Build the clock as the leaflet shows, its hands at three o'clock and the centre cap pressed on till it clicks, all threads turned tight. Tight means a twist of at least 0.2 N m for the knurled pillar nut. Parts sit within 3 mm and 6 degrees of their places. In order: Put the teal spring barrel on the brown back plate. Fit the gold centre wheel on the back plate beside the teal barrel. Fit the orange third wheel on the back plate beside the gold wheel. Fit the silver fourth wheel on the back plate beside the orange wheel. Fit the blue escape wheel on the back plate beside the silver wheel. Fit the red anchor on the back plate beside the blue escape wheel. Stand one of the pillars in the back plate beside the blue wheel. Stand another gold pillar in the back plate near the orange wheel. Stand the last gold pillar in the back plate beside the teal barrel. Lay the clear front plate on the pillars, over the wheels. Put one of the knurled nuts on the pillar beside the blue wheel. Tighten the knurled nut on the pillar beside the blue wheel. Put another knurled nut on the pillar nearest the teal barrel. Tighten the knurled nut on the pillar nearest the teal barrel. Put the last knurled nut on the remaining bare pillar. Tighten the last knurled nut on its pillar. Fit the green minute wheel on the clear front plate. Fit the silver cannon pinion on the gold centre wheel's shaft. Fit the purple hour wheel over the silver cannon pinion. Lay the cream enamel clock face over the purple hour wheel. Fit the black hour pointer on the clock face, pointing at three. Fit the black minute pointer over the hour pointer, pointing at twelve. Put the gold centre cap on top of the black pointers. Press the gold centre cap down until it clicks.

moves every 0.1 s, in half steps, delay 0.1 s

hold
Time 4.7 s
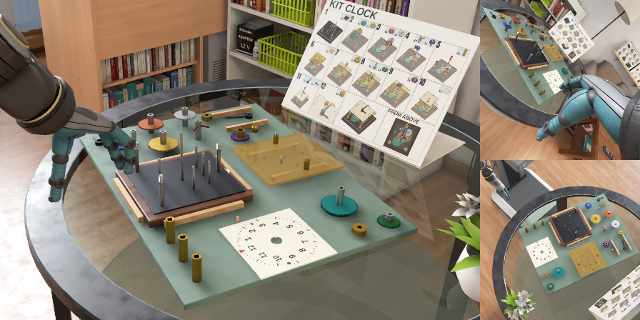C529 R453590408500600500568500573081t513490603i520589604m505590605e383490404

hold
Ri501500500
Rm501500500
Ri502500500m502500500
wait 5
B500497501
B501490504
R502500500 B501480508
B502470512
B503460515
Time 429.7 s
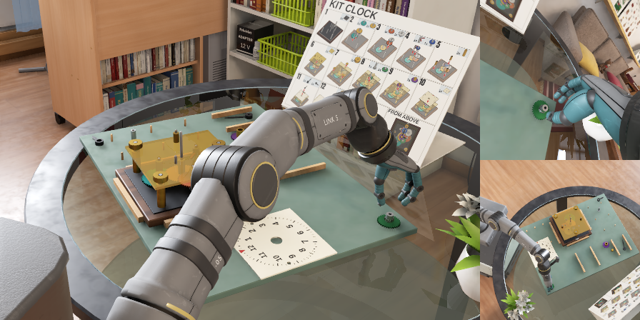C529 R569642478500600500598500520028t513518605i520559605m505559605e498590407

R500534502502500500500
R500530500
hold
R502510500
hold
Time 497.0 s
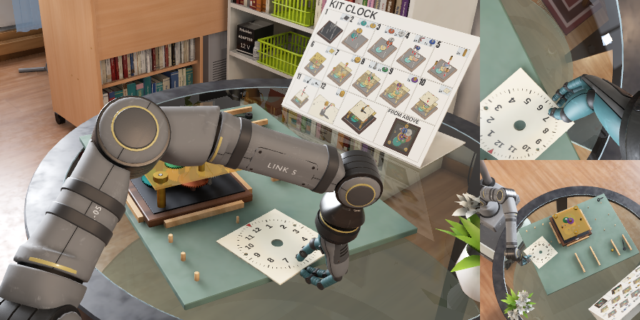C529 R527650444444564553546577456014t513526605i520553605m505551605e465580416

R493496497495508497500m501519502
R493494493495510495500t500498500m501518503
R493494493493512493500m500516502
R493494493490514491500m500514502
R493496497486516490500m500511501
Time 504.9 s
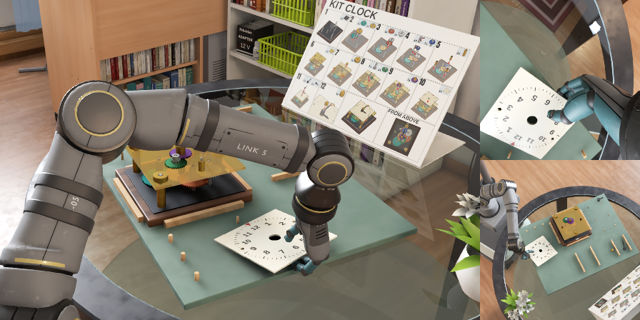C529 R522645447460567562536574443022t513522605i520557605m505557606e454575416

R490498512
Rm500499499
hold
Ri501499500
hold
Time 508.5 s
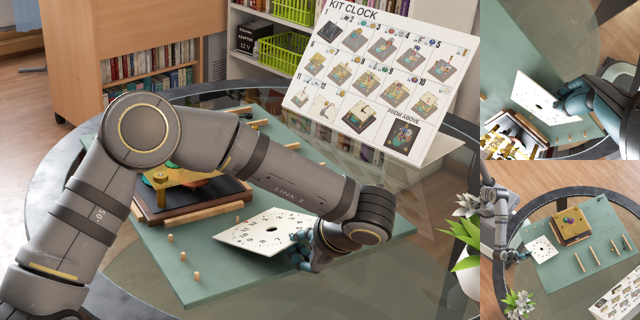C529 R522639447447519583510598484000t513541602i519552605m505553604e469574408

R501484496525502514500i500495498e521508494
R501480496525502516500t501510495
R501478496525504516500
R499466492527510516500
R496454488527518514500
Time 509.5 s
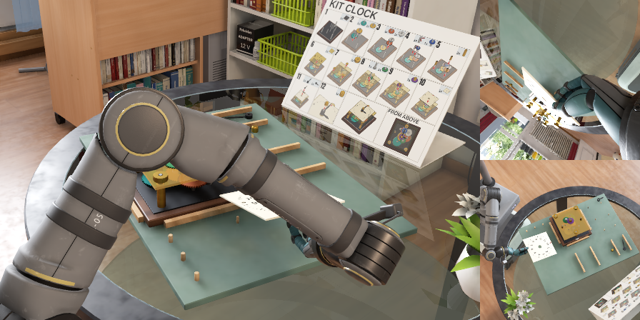C529 R522620443466480592493598519001t513539603i520552604m505553604e467565396

R495410481504536501500
R495422485504532501500
R496438488502526502500
R499462492
R499480496
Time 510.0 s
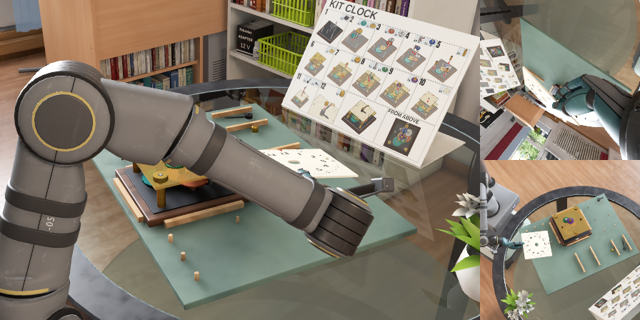C529 R521605440487478597497597522001t513539603i519552604m505553604e455556382

hold
hold
R500498500502500500500
hold
R500500500
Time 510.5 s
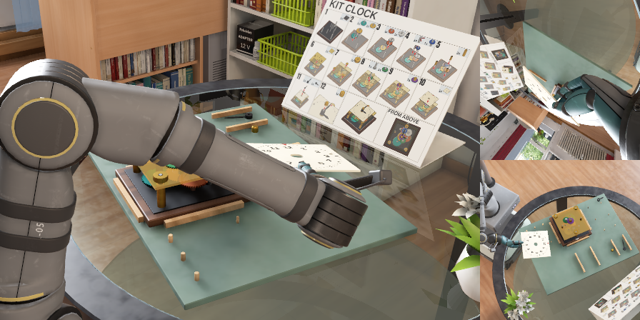C529 R521603440490478597497598522001t513539603i519552604m505553604e453555379

hold
hold
B500503498
B500511492
B500523483
B501536474
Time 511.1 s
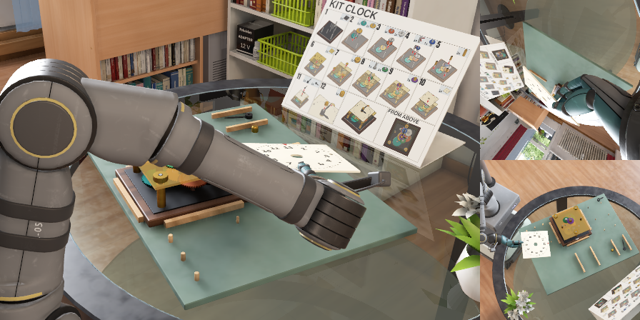C529 R521603440491477597497597522001t513539603i519552604m505553604e452555379

B502547466
B502556459
B503562454
B503567451
B503569450
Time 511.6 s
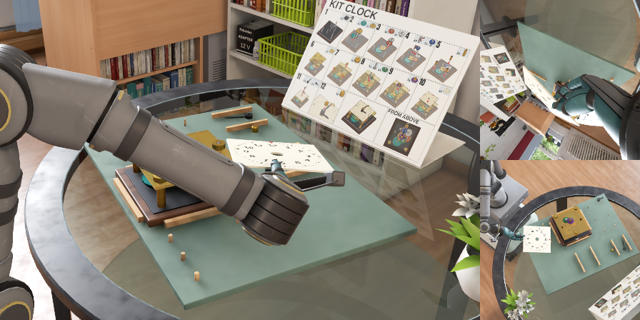C529 R510603441503477597500597523001t513539603i519552604m505553604e435555390

B503568451
B503564453
B503557457
B502549464
B501539471
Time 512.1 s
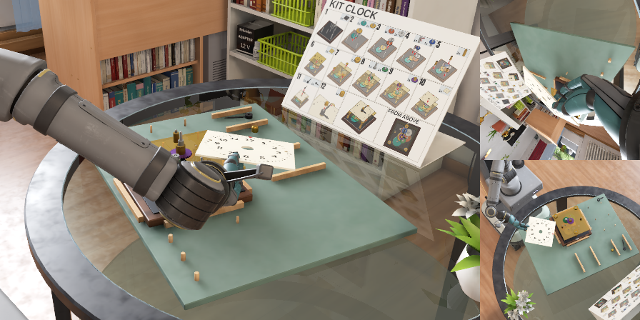C529 R496603446520478595504597522001t513539603i519552604m505553604e413555408

B500528480
B500515489
hold
hold
hold
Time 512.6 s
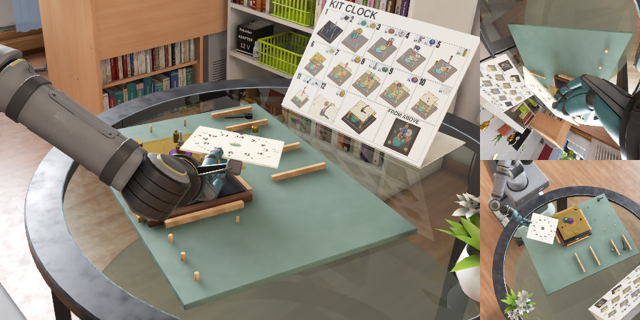C529 R491603449526478594506597522001t513539603i519552604m505553604e406555416

hold
hold
B500503497
B500509493
Rt501514494i500496500m500496499 B500516489
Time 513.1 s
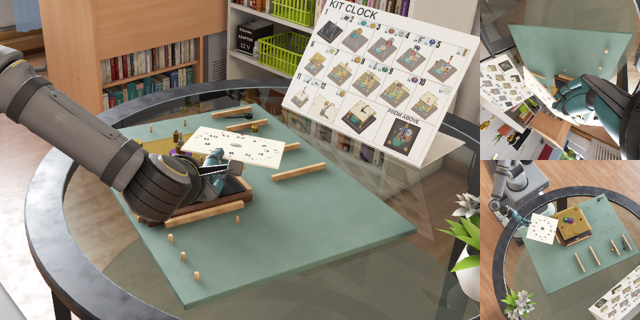C529 R491603448526477594506597522001t513539603i519552604m505553604e405555417

B500522485
B501527480
B501533475
B501539471
B501545468
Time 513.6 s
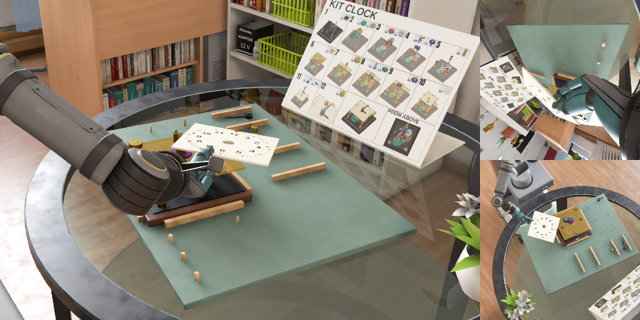C529 R487603451531478592507597521000t513540603i520553605m505553605e399555424

B502549464
B502554460
B502559457
B503563454
B504566451
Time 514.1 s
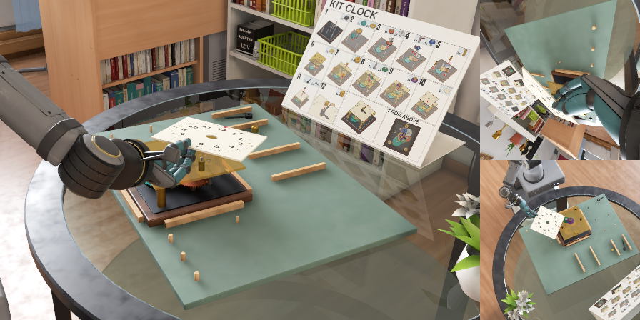C529 R476603458545478587510597520001t513540603i520553605m505553605e384555447

B504569449
B503572447
B503574445
B504576444
B505578443
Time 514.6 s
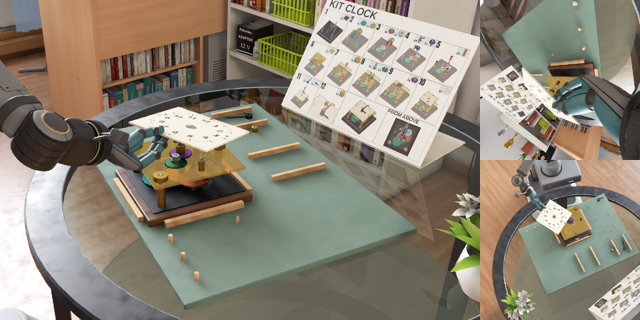C529 R464603469560478577514597518001t513540603i520553605m505553605e372555476

B505578442
B504578442
B504578442
B504578443
B504576444
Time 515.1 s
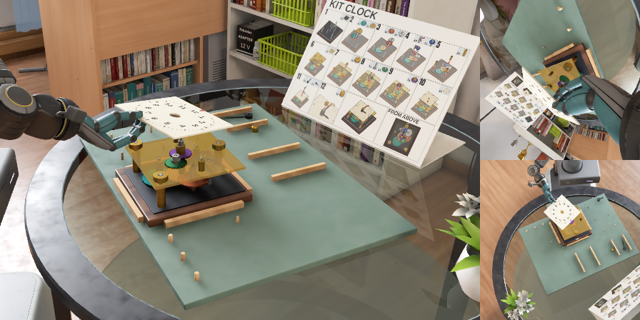C529 R454603484575478563517597515000t513540603i520553605m505553605e365555509

B504574446
B504572447
B503569449
B503566451
B503562454
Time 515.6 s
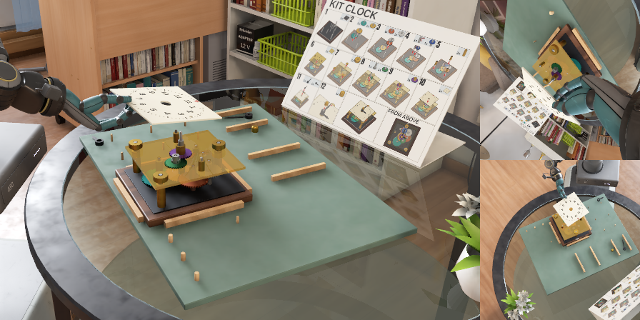C529 R448603499585478547519597511001t513540603i520553605m505553605e365555540

B503559457
B502554460
B502549464
B501544467
B501539471
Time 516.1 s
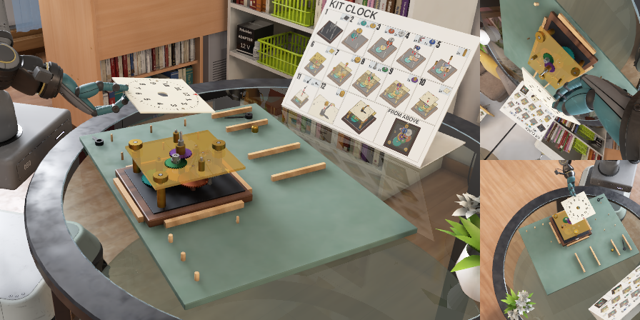C529 R445603510591478536521597508001t513540603i520553605m505553605e368555559

B501533476
B501527480
B500521484
B500515489
B500509494
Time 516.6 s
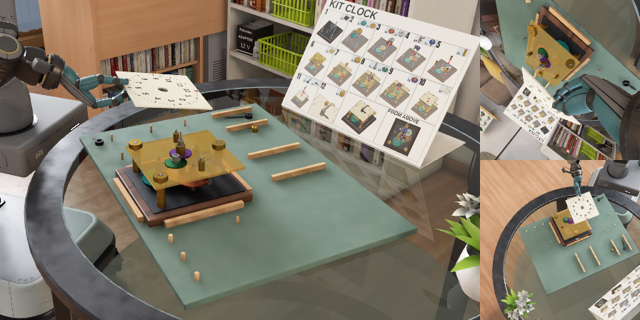C529 R444603517594478527521597507001t513540603i520553605m505553605e371555573

hold
hold
hold
hold
hold
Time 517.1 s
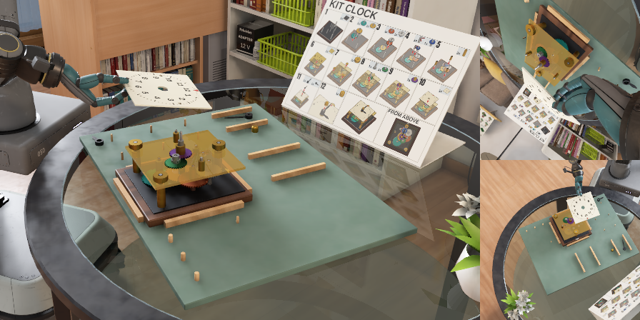C529 R444603518594478527521597507000t513540603i520553605m505553605e372555574

hold
R509508482498498498500
R520516464497496496500
R533528442495492495500
R541534428495492493500
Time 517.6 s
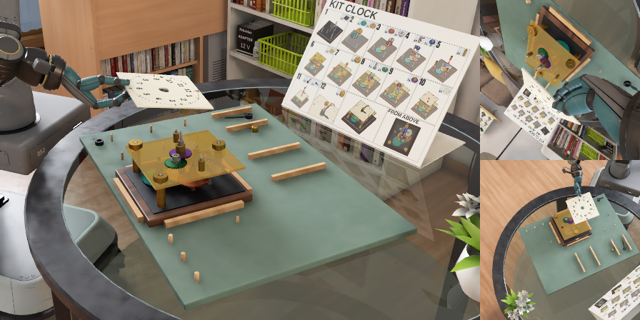C529 R445604516593477528522597506000t513540603i520553605m505553605e376556573

R542538422493490493500
R540540424493492493500
R529542444495494495500
R519540466
R508538487
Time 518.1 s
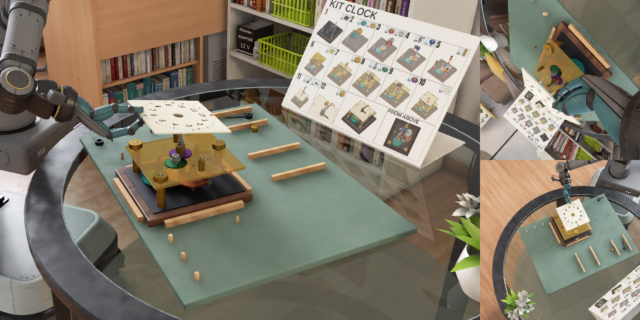C529 R454613501590475536525597503000t513540603i520553605m505553605e395570557

R503534495
R500530498
R500526500
R500518500
hold
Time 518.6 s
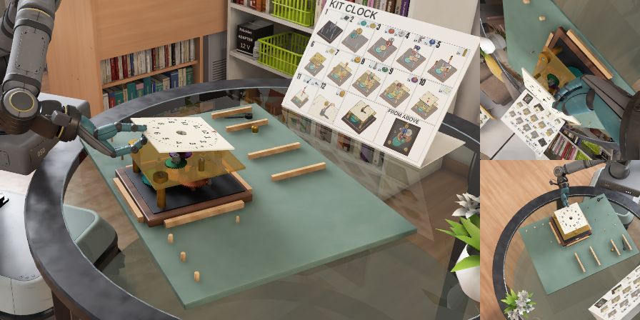C529 R454619499590475536526597503001t514540603i520553605m505553605e396572555

hold
hold
hold
R500498500
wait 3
Rt500514493i499494498
R500498500
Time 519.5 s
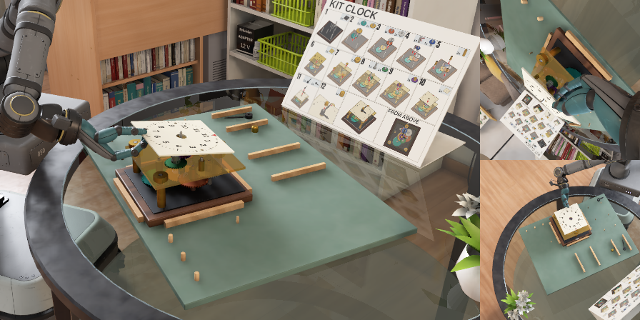C529 R454620500590475536526597503000t513540603i520553605m505553605e396573555

hold
hold
R500504500500500500500
R502508500501502504500
R502510500499502506500
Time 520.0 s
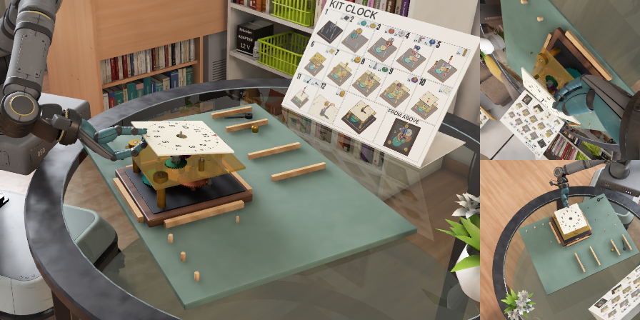C529 R454620500590475536525597503000t513540603i520553605m505553605e396573555

R502508500497502509500
R500504500496502511500
R500502500496502515500
R500500502497502517500e507496517
R500500502495502517500
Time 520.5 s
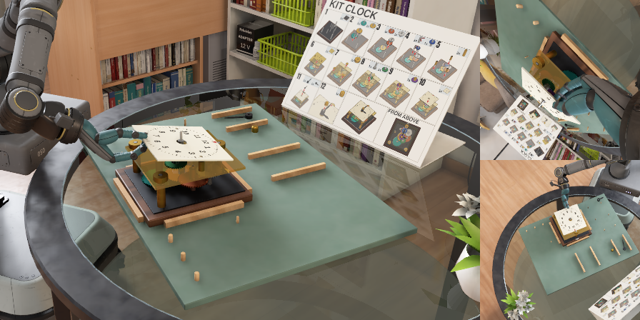C529 R454622500592484535517598500000t513541603i520553605m505553605e397572557

R500500500495502517500
R500500500495502519500
R502500500495500519500
R500500500493500521500
R502500500493500521500
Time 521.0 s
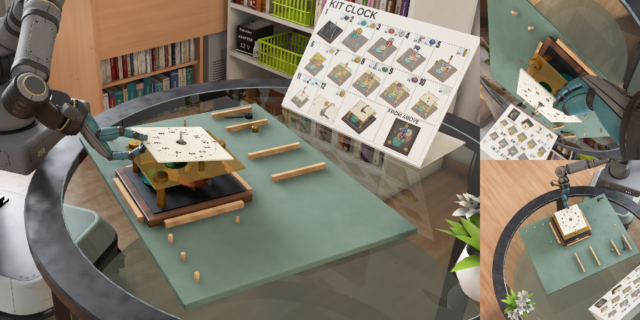C529 R454623500594498534504600497000t513541602i520553605m505553605e398571560

R502500500493502521500
R502502500494502523500
R502500500494502523500
R502502500494500523500
R500502500493500521500
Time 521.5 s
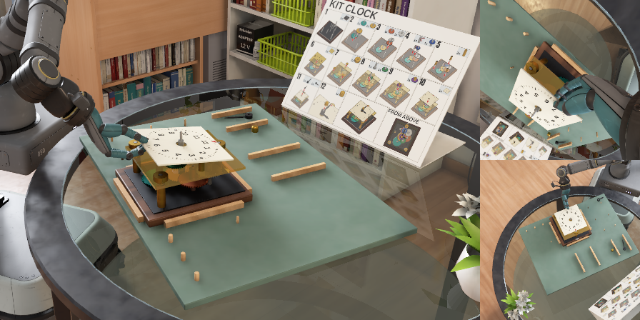C529 R455624500593515533487599492000t513542602i520553605m505553605e399570563

R502502500493500521500
R500502500495502519500
R502502500495502519500
R500500500495502519500t502512494i499493498m500494498
R502502500495500517500
